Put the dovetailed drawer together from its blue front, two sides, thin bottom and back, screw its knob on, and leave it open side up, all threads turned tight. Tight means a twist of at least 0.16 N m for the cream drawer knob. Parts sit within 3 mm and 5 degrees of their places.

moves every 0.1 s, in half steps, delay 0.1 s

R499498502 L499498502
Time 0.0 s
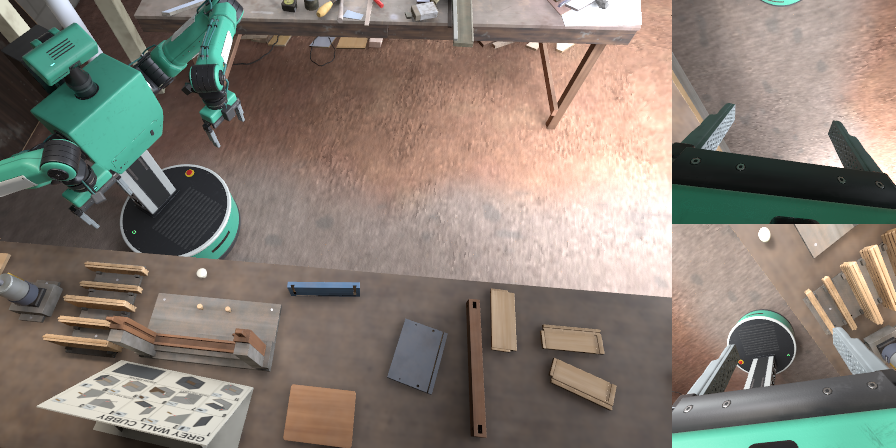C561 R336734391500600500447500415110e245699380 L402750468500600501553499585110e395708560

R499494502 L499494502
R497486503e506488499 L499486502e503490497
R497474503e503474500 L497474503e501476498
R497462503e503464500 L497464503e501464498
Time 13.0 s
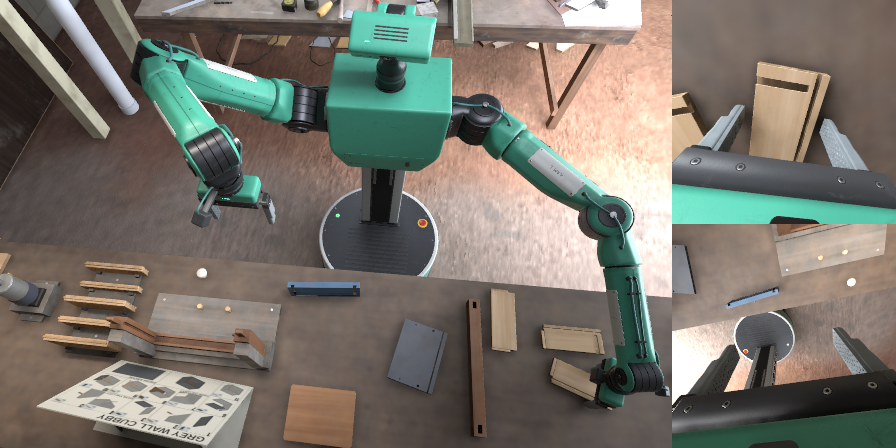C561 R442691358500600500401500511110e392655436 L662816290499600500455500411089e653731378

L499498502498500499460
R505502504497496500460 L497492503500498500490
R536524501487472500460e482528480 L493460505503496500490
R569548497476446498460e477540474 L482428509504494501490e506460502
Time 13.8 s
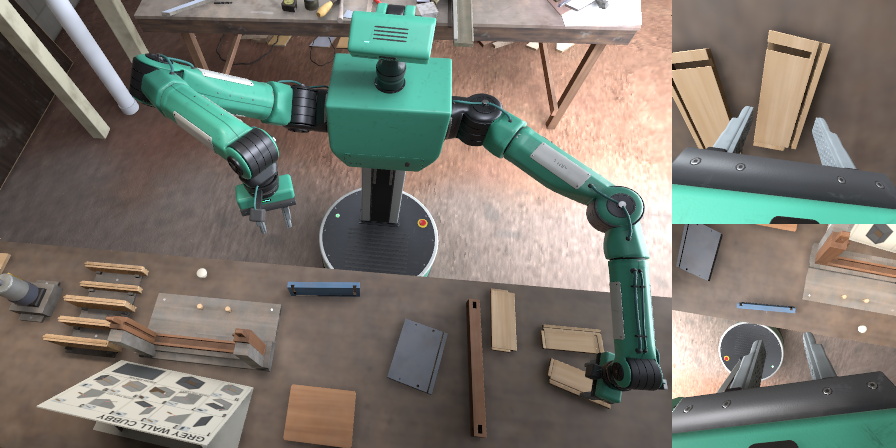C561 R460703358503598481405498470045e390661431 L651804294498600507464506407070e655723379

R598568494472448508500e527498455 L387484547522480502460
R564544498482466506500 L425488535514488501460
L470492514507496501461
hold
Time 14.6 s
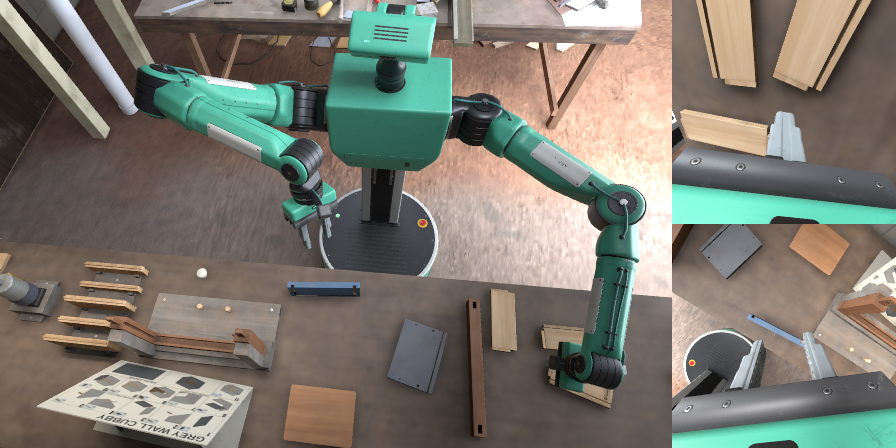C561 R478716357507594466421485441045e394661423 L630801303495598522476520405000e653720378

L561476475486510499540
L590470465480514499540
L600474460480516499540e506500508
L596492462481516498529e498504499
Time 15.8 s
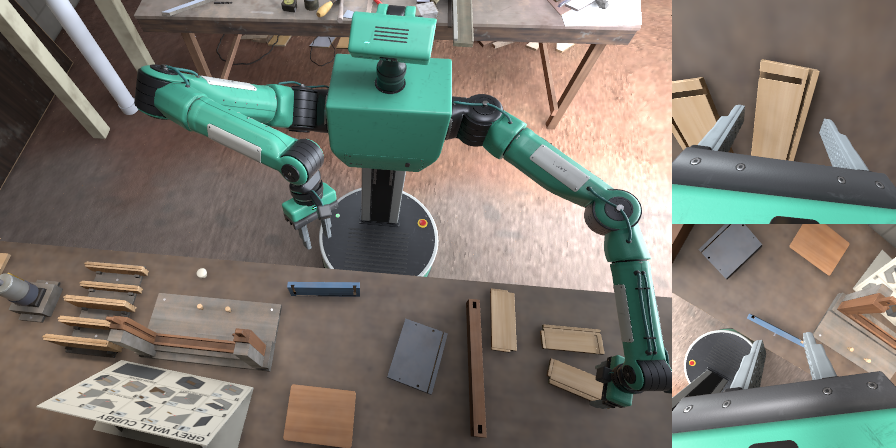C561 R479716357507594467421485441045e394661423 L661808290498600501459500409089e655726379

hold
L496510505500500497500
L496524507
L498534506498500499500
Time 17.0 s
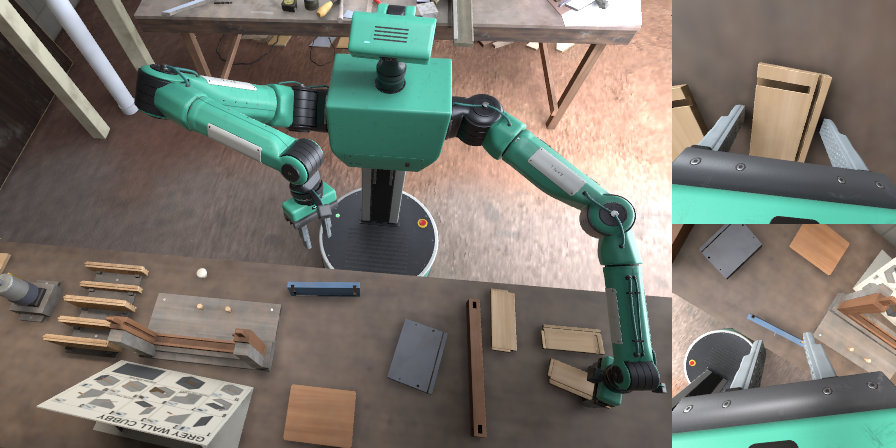C561 R479716357507594467421485441045e394661423 L661817290500600500459500409081e654731378

L497496503500500500490
L497496503500500500490
L497496503500500500490
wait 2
L499496502
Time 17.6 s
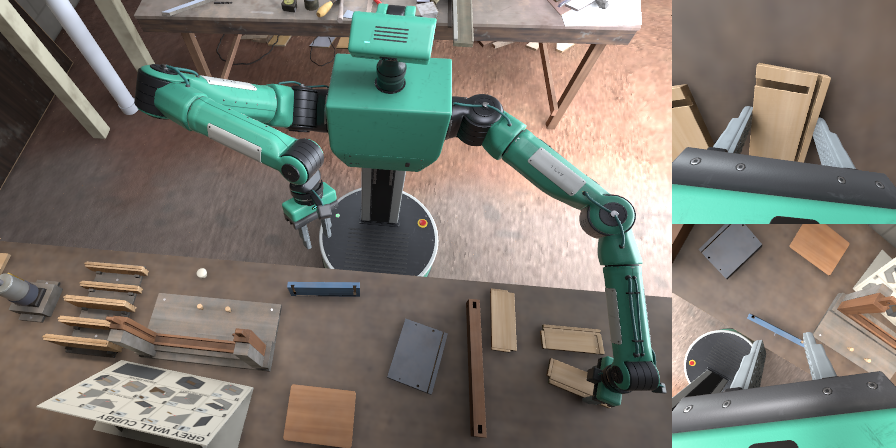C561 R479716357507594467421485441045e394661423 L661817290500600500459500409069e654731378

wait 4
L499496504
hold
hold
hold
R526516503488482505500 L489456507503496500500
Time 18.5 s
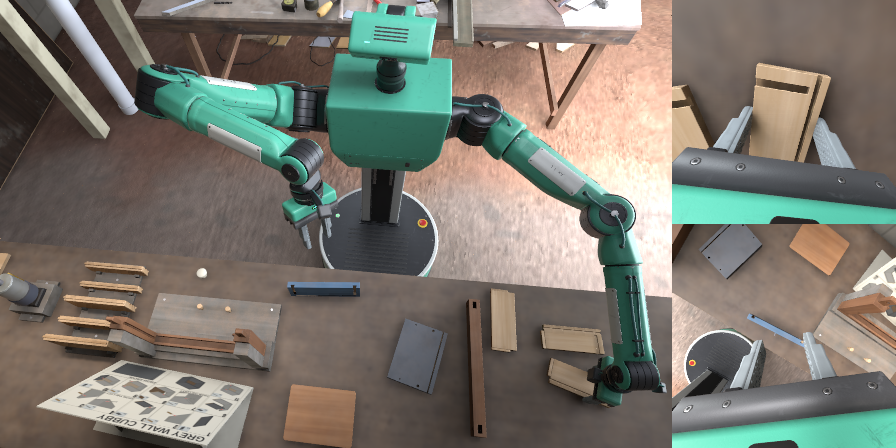C561 R479716357507594467421485441045e394661423 L661817291500600500459500409069e654731378

R554536500478464511500 L473420514507492501500e507458504
R571546501476458514500 L438422529514486501500e503454500
R574548501476460514500 L401450546523482503500e495468493
R575552497477462515500 L379470551526480503500e488480490
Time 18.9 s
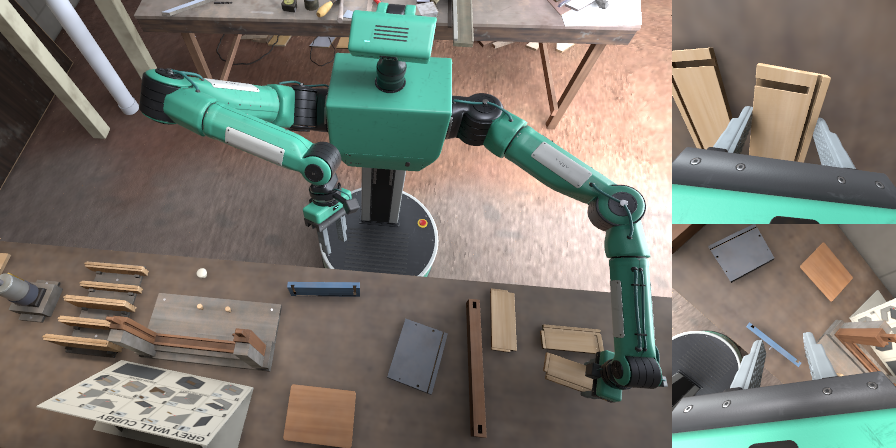C561 R490724357510589455439470427045e399660418 L652805294499600507467506406069e656724380

R573552495477464515500 L375478552524480502500e484488485
R573550495476466517500 L375480552524480502500e478490479
R573552495476468517500 L373476554524480502500e475494477
R572552494478470518500 L376474554523480501500e472494474
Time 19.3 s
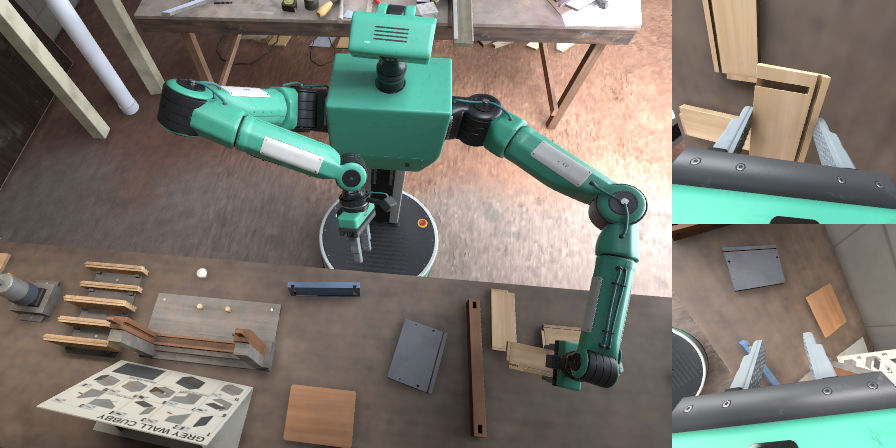C561 R506736355512582444464451421045e413657407 L626800305496597524481523405069e654720378

R572554491478470518500 L375474552523480501500e466492469
R569554489478470518500 L377472552524482499500e461492468
R567554485479472519500 L376466551524482499500e460492470
R565556481479476519500 L376462551523482498500e455496466
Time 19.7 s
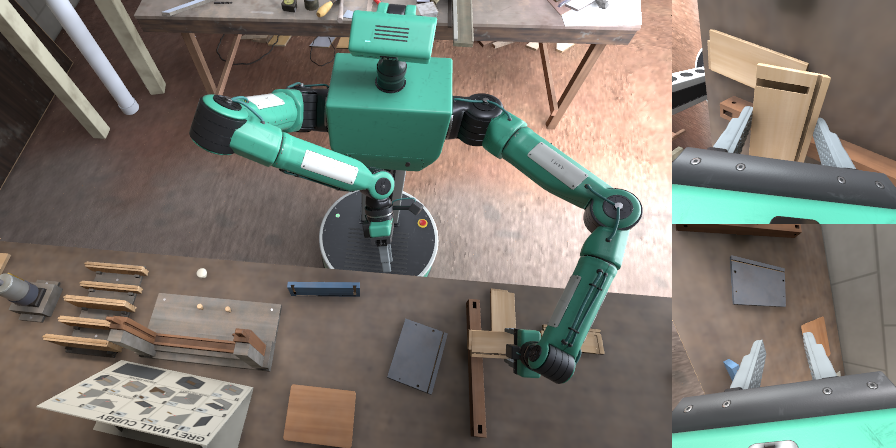C561 R522747353515574434489435425045e432657395 L600795315492592539494538408069e648717373

R561558475479476519500 L377458552524482496500e451496465
R550558464480478518500 L381456550524482496500e448494465
R538556456483484515500 L381450550524482496500e445492466
R523542465490490510500 L383446549525482495500e440486466
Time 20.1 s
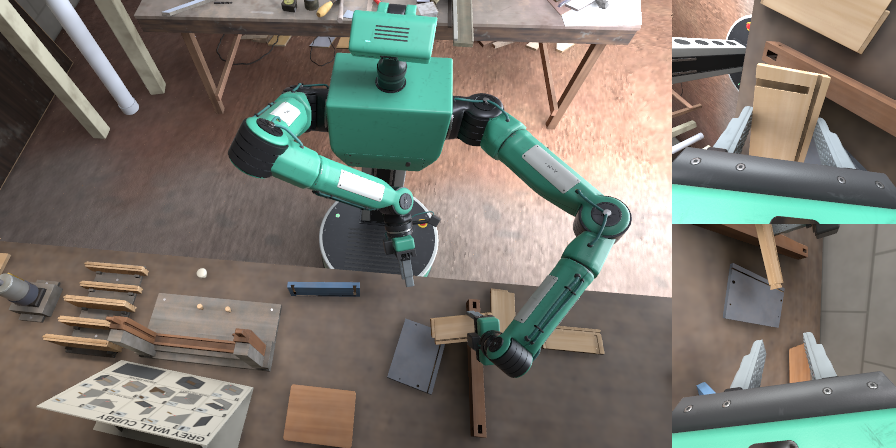C561 R534759347517567428509426434045e452664385 L578787324490586550506551414069e639715367

R508522478 L396446545526484493500
R499504492 L436462531518490497500
R497498500 L477484512
L499498504502498501500
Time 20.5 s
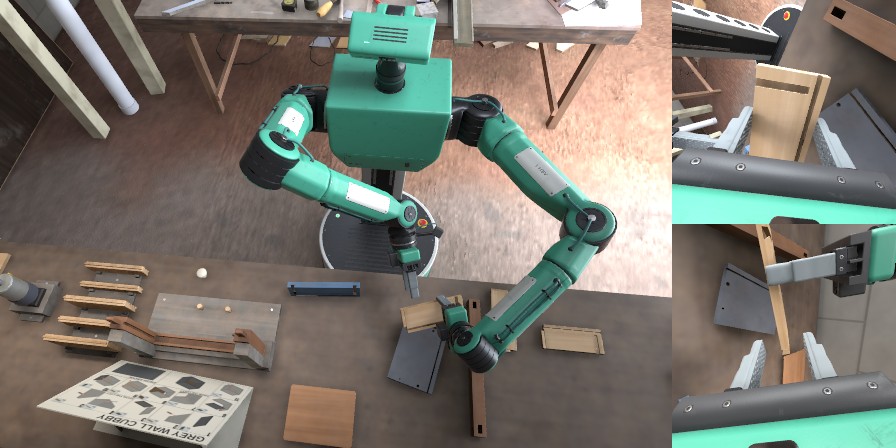C561 R537765341518564425515423438045e457669381 L557777333487577563517564425069e629713362

L502500501
hold
hold
R495498503 L496498502
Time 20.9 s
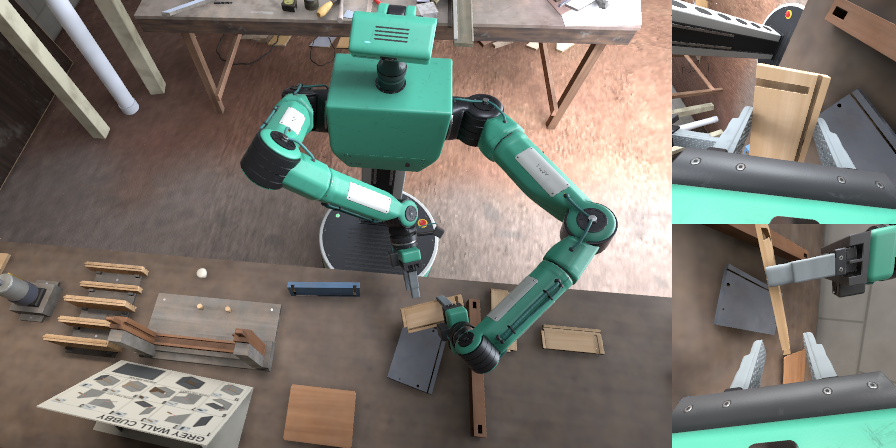C561 R537765341518564426515423437045e457669381 L558778332486576563518564426069e629713362

R495496503
L499500502
hold
R497498503
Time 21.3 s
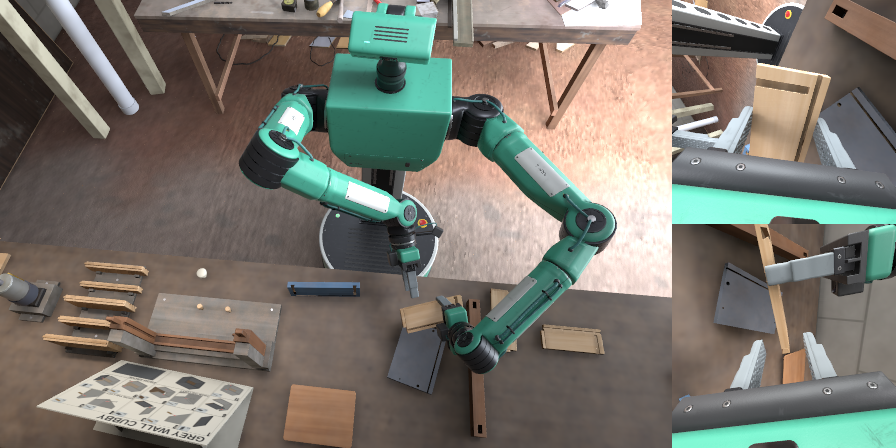C561 R537765342518564426515423437045e457668382 L558778332486576563517564426069e629713361

hold
R501508493
R508532468
R515550447
R514552445
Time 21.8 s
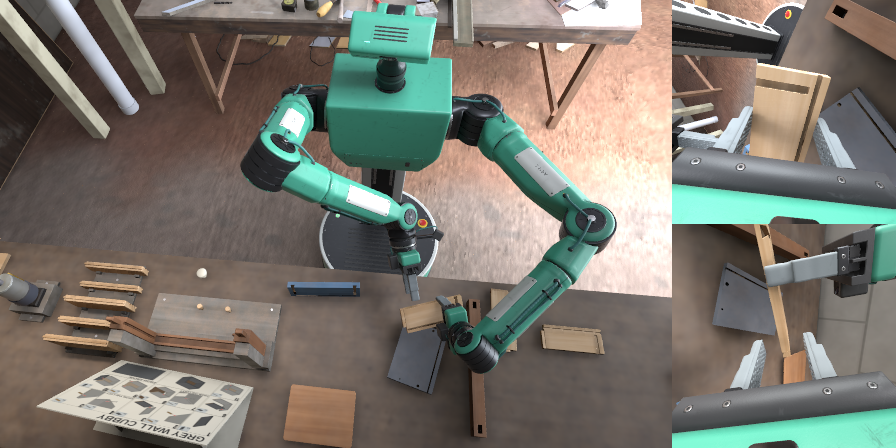C561 R537768339518564426515423437045e458671380 L557778333486577563517564425069e629713361

R511546452
R509536461
R507528467
R505518478 L497496503
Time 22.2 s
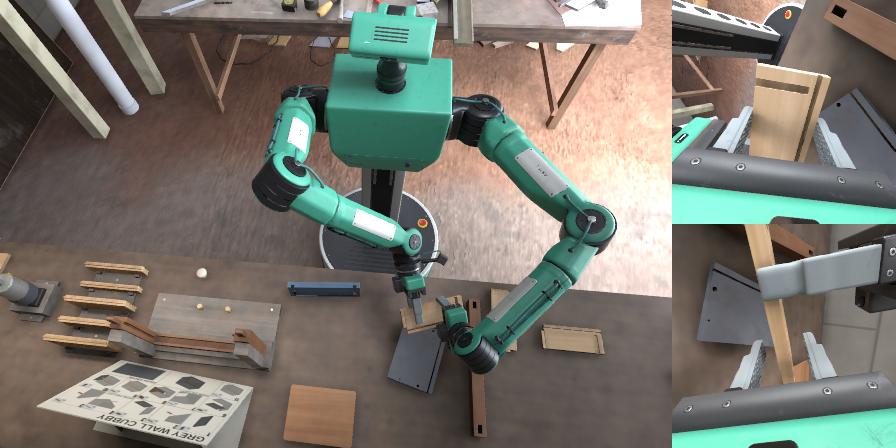C561 R541779327518565426515424437045e462681375 L558778332486576563517564426069e629713361

R502510488498500499460
R500504497498500499460
R497498500500500500460
R497496503500500500480
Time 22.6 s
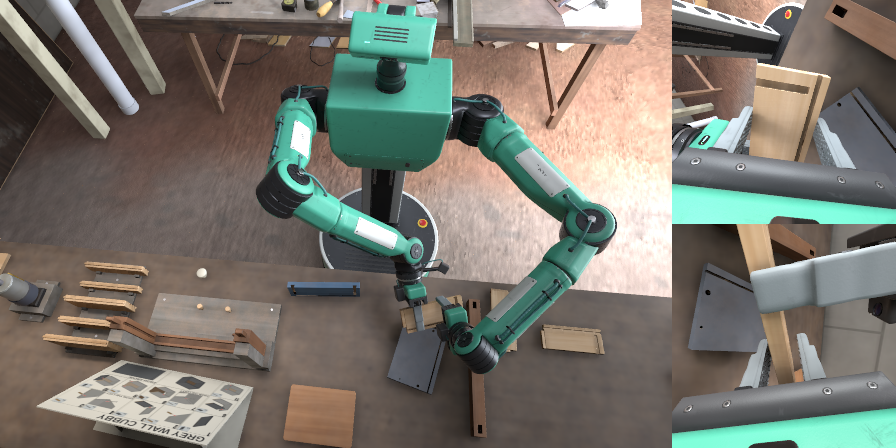C561 R542782324518564425514423438020e463684373 L557778332486576563517564426069e629713361

hold
hold
L499498502501500498523
hold
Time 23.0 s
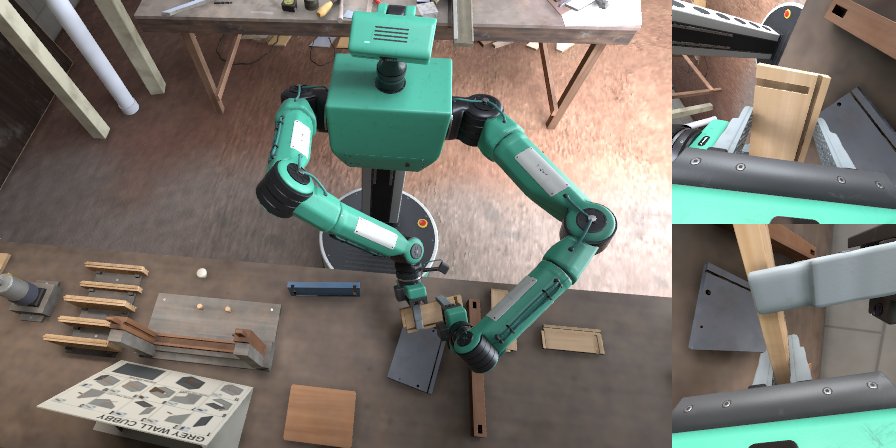C561 R542782324518565426514424437012e463684373 L557778332486577562517564425069e629713362

hold
hold
L501488496
R499498502 L505464475
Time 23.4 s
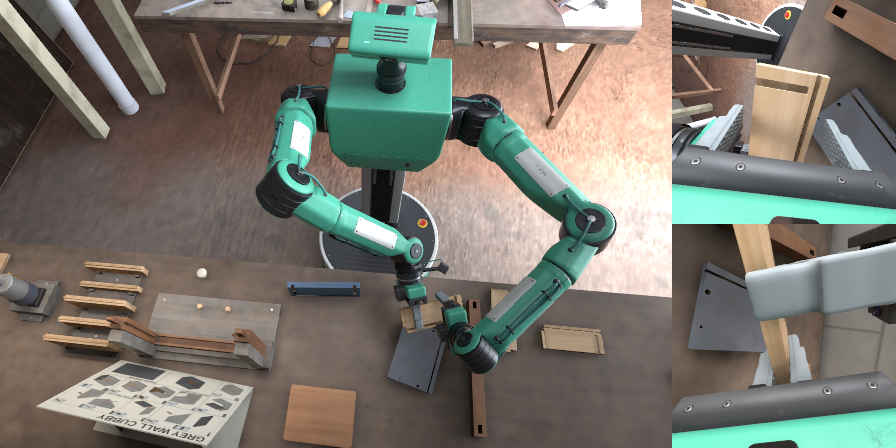C561 R541782324518564425514423438012e463684373 L557778332487577563518564425092e629713361

R496500502503502497500 L517442457499492494497
R488508505512512489500 L540438450495472478500e495458503
R477516509522524479500 L568452455493452461500e511452512
R462524515530534470500 L596472468491436451500e538458526
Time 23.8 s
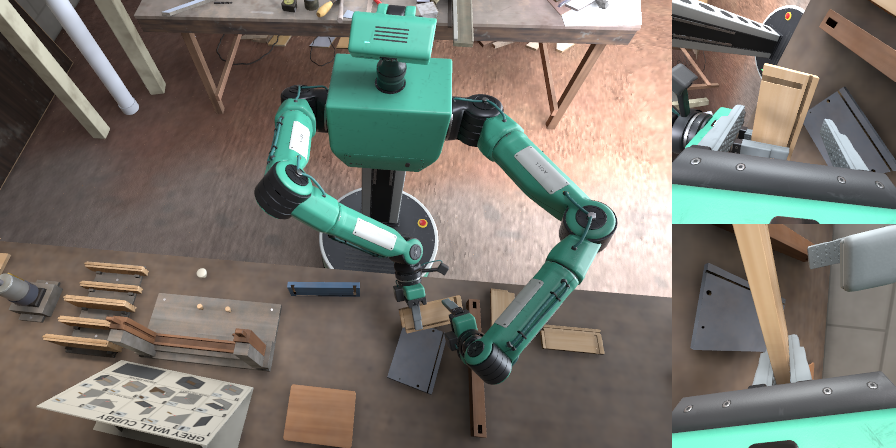C561 R541783324517566427510425434012e461685373 L562768324486578561529562427089e628708362

R454526519535542467500 L613494481489426447500e556466538
R447524521537546468500 L618508491488424449500e563472546
R444518521537550471500 L619514497490424453500e562480548
R443512523537552474500 L618518501489424457500e562486551
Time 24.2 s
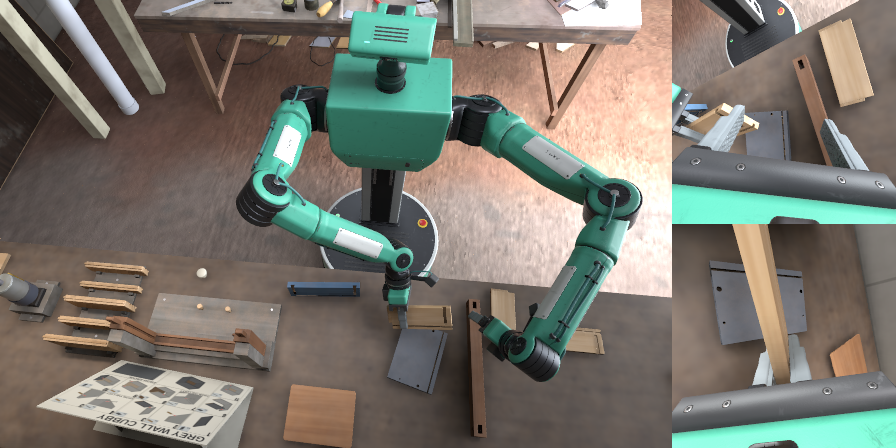C561 R532788327514579441473445421012e448691372 L585766319489587548580536453089e640700370

R443506523536552475500 L617522502488424461500e564502552
R443500523535554477500 L617524502488422464500e565522553
R444496524534556481500 L616528504488422467500e564534555
R443492526534556487500 L614532506486422470500e560534557
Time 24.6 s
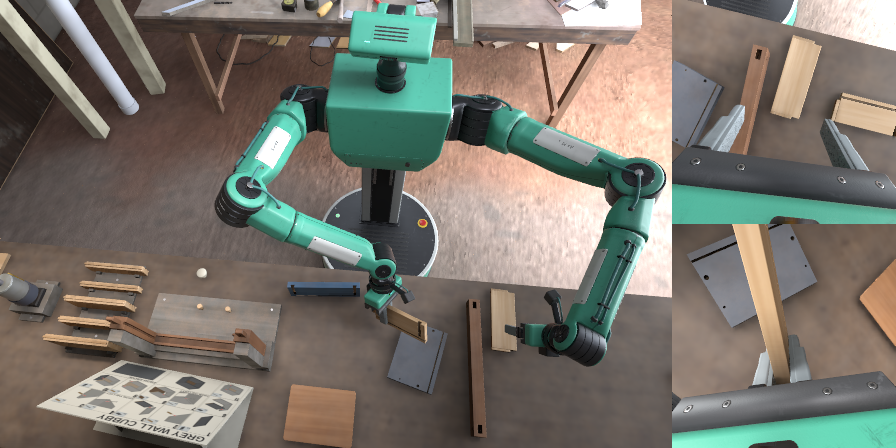C561 R521790331510590457439471426012e435694373 L608771319492593536599510498089e655700382

R442486527533558488500 L616536507483420473500e556530558
R443482528532560493500 L612538509485420477500e550538556
R446480531531560494500 L609540509485418480500
R449484534530560498500 L607548508484418482500
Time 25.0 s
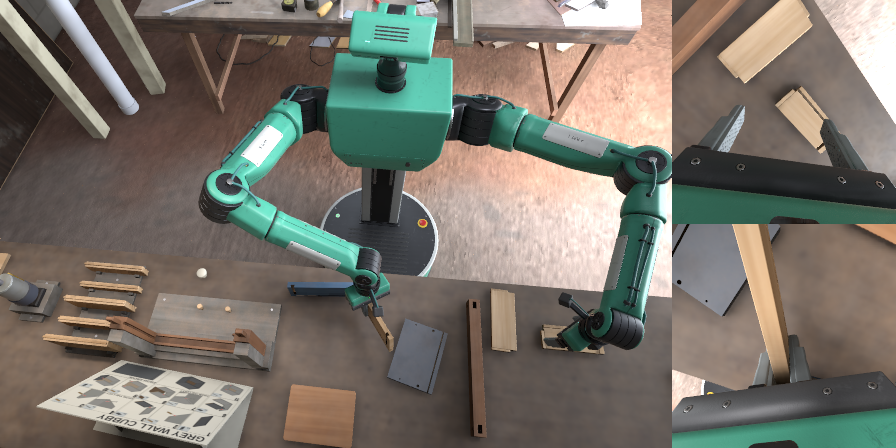C561 R508787337504598480408496460012e425695376 L636779320495598520579492560089e667707396

R457498534526554500500e484500507 L601556505481420485500
R472526534519538502500 L593570506480420489500
R487540531512522502500 L575580507484428492500e519538531
R498526519 L539584503491456495500
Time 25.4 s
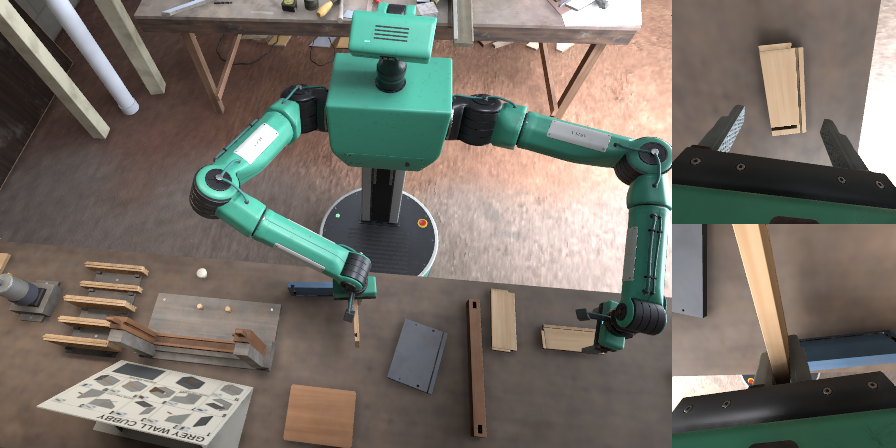C561 R499788343500600498400500498012e420695378 L658792321498600505530496595089e675714407

R498506506500502500500 L512574502496482499500
R496500502 L499538502
L497506503498500499500
hold
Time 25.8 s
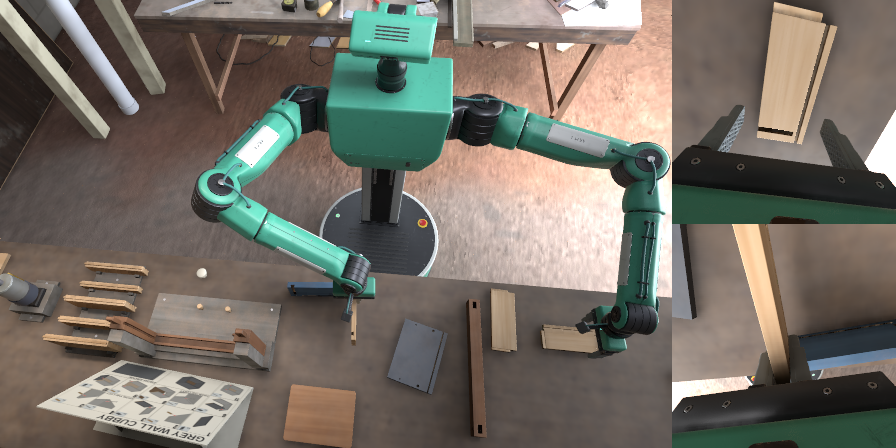C561 R499792345500600500400500502012e420697378 L663807321499600501509499600089e675719408

L497496503
hold
hold
R502498501
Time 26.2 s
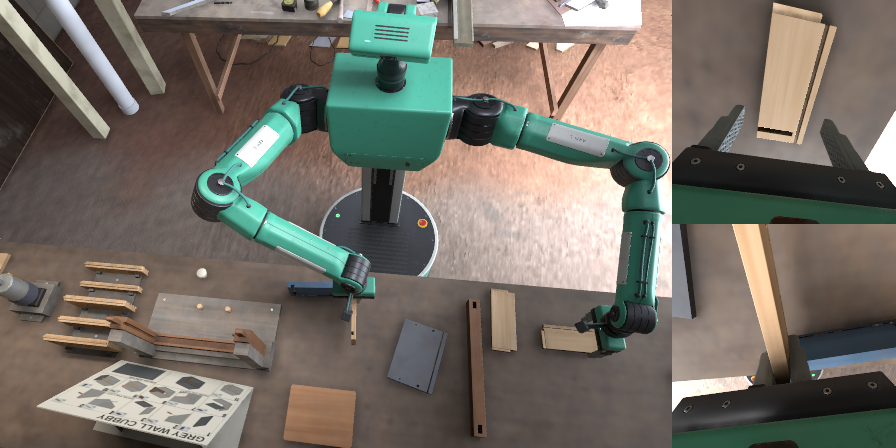C561 R499792345500600500400500501012e420697378 L663807322500600500510500600089e676719408

hold
hold
hold
R497508510
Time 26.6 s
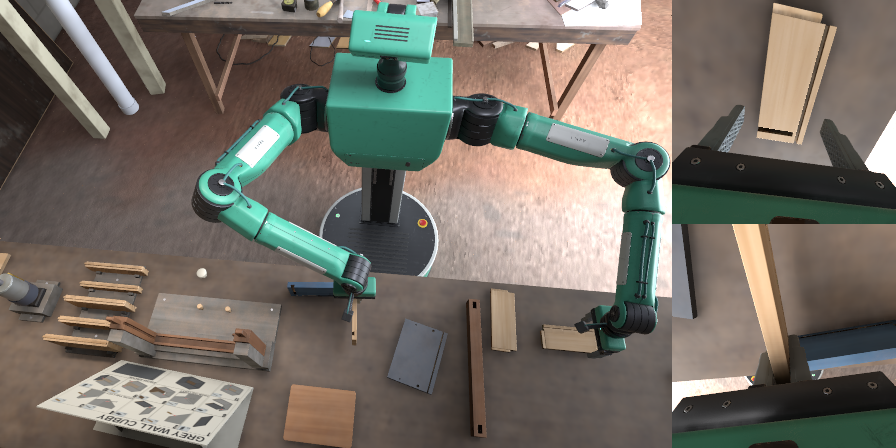C561 R499792345500600500400500501012e421697378 L663807322500600500510500600089e676719408

R498518519
R499522517
R500520510
R499516504
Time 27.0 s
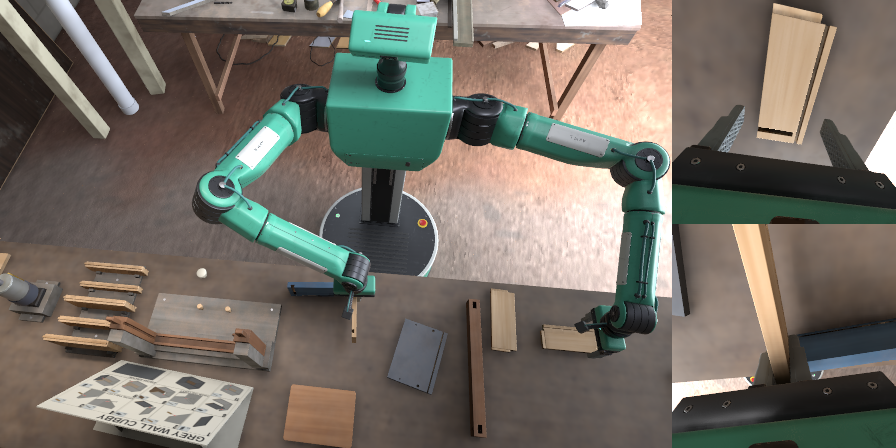C561 R499795348500600500400500501012e421698377 L663807322500600500510500600089e676719408

R499512504500500500500
R499512504
R497512503
R497514503
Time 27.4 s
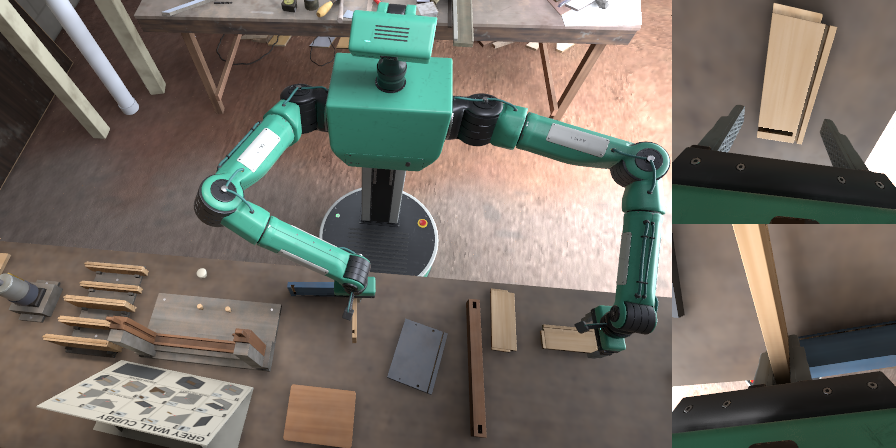C561 R499799348500600500400500501012e421700376 L663807321500600500510500600089e676719408

R499514502
R499508502
hold
hold
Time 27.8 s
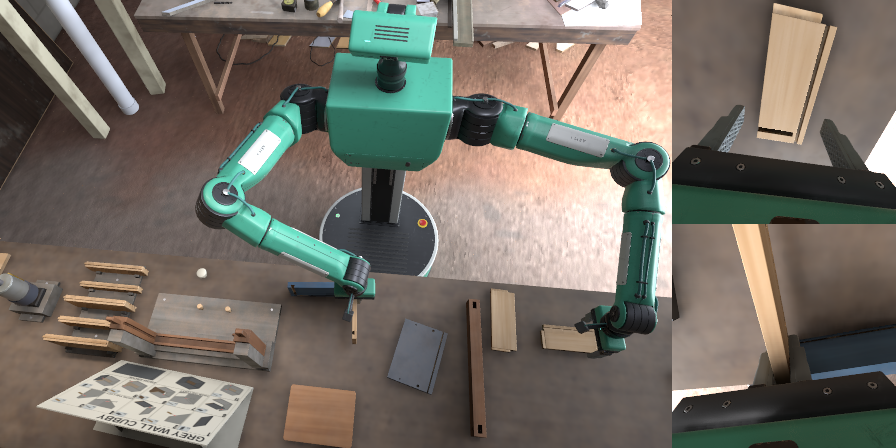C561 R499801348500600501400500501012e421702376 L663807321500600500510500600089e676719408

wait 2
R499514502
R499532502
R499544502
R499544502e513526490
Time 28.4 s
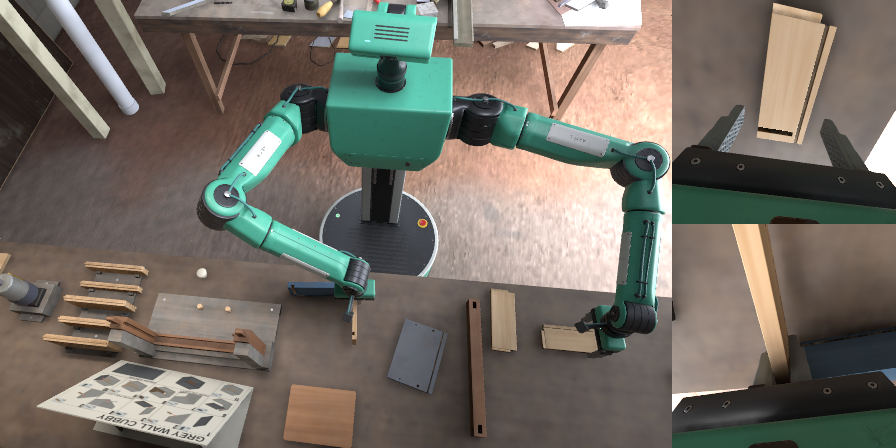C561 R499805348500600501400500501012e422704375 L663807322500600500510500600089e676719408

R499538502e512522492
R497530503e508520494
R497520503e507516495
R499512502e505510497
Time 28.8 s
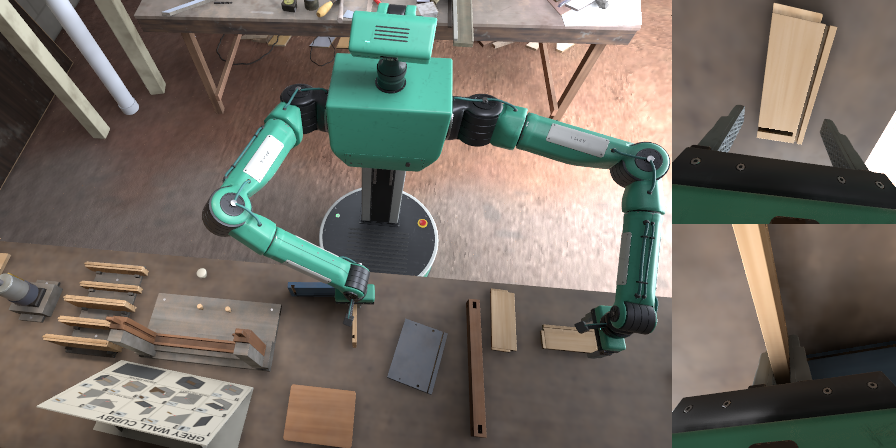C561 R499813348500600501400500502012e424709374 L663807321500600500510500600089e676719408

R499508502
R499504502
hold
hold
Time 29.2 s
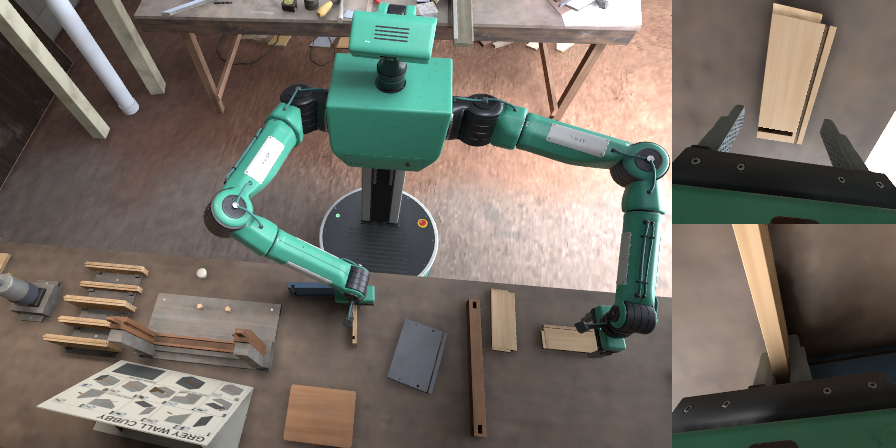C561 R499815348500600501400500501012e424710373 L663807322500600500510500600089e676719408

R497500503500500500522
R497498503
hold
R499490502
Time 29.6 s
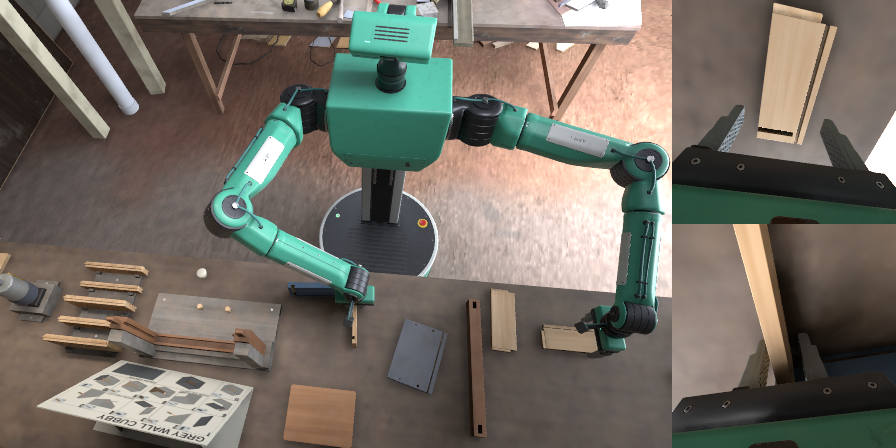C561 R499815348500600501400500501034e424710373 L663807321500600500510500600089e676719408

R499460502
R499428502
R500412503
R500416503e491452514
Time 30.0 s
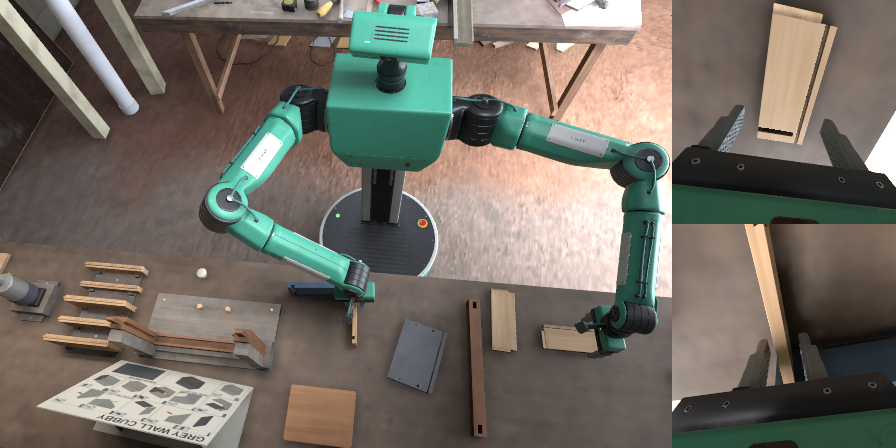C561 R499805348500600501400500501034e422706375 L663807321500600500510500600089e676719408

R499448502
R499482502
hold
R499498502
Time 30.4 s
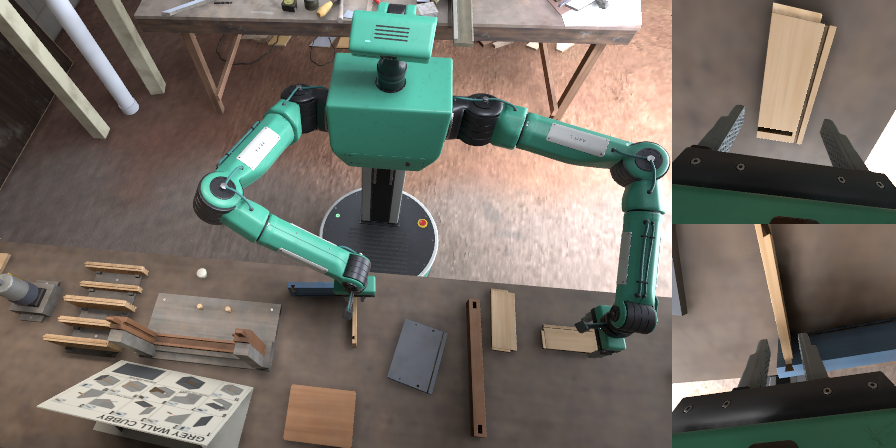C561 R499796348500600501400500501034e421699377 L663807322500600500510500600089e676719408

L499498504
L501512506
L502526507
L501536506
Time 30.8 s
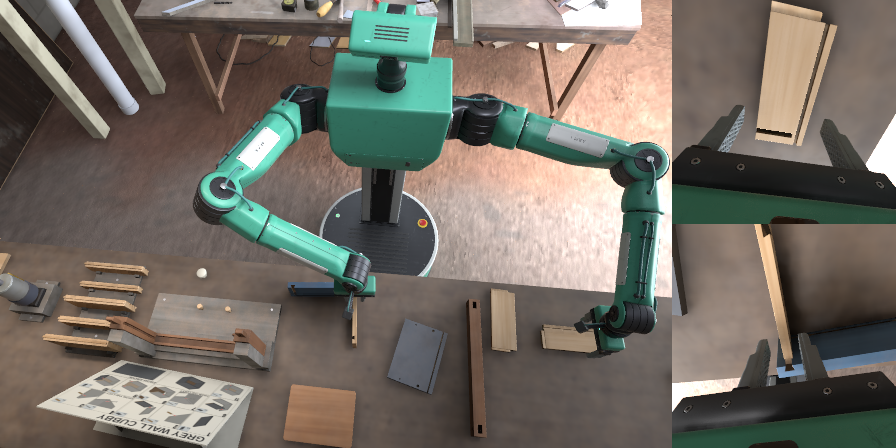C561 R499796348500600501400500501034e421699377 L663809322500600500510500600089e676719408

L499538504
L497530503
L497518503500500500460
L499506502498500499460
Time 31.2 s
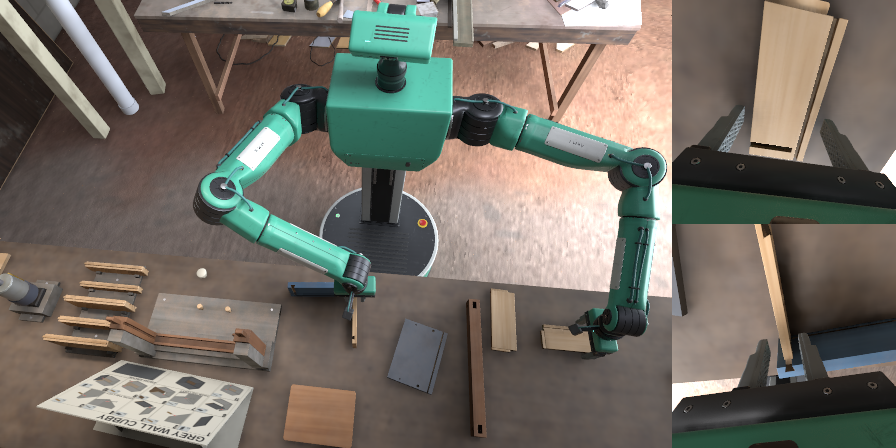C561 R499796348500600501400500501034e421699377 L664816322500600501510499600089e675722406

L499500502498500499460
L499498502500500500460
R502494501498500496511 L497492503499502502490
R519470495501498477500 L487458503499506504490e501488506
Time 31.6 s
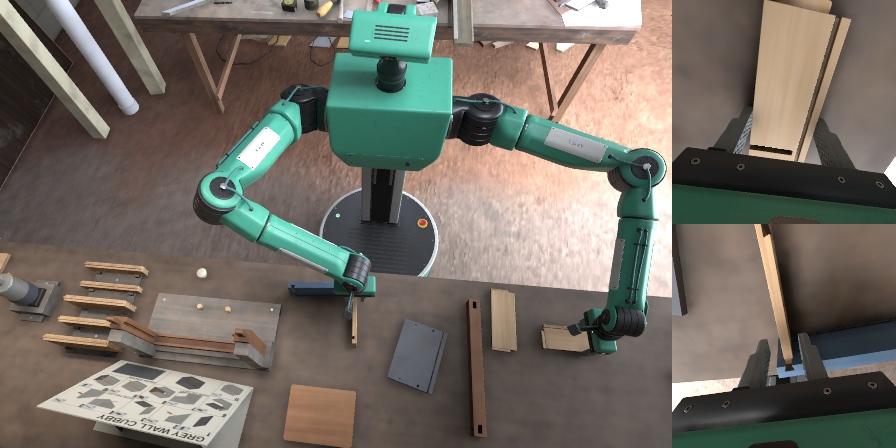C561 R499796348500600501400500501034e421699377 L664817322500600500510500600069e674722406

R539442490502496460500 L472424503499514507490e506478515
R548424485502496450500 L428424503497530513500e504484508
R554420485501498449500 L390450505496542520500e497492495
R559420481501498449500 L371470503494546523500e493498484
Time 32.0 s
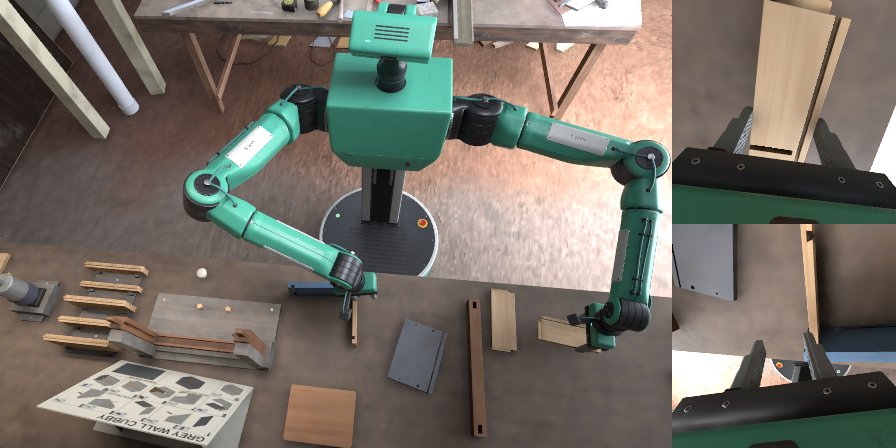C561 R508784346529596502404529499045e412702381 L653805323492600499526503597069e676719409

R564422482499496450500 L368478501492546522500e487500474
R570424484499496450500 L364480502489544522500e484498469
R575434487499498450500 L363478504489544522500e483496468
R580460491500498456500 L367474505488542521500e479496462
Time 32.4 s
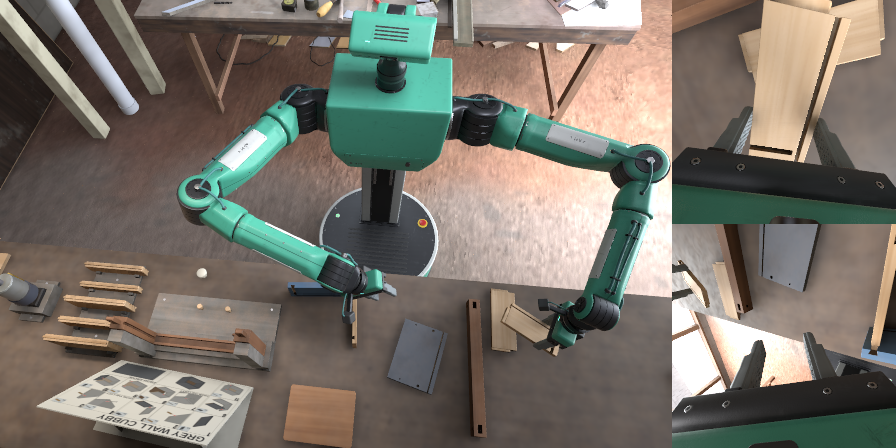C561 R522767341561579503421561497045e407709383 L625801323476597498555515582069e674718405

R578486494499498463500 L368472503485540521500
R554502500499498479500 L368470503485540521500
R524506502 L370468505484540520500
L367462505481538520500e468502453
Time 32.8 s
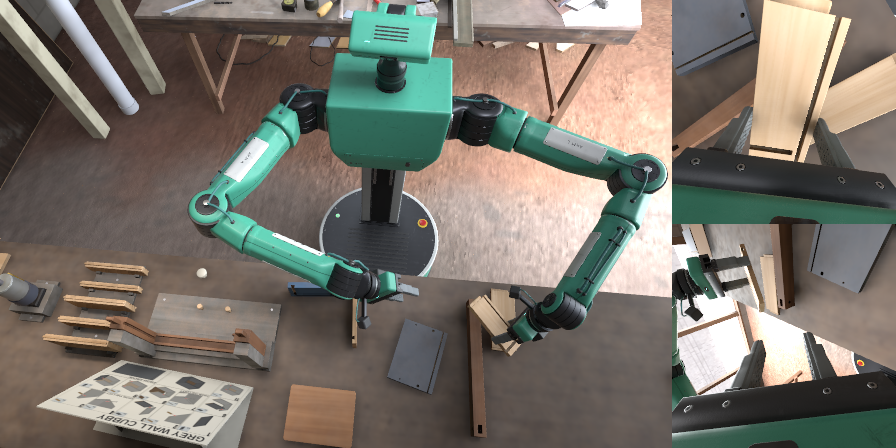C561 R536765340576565505435576496045e410721379 L597795323461592498573532560069e670718398

R499500504 L370458505479536522500e469496456
L371452503477538522500e464500452
L375450504475538521500e464502455
L378448504474538523500e461506456
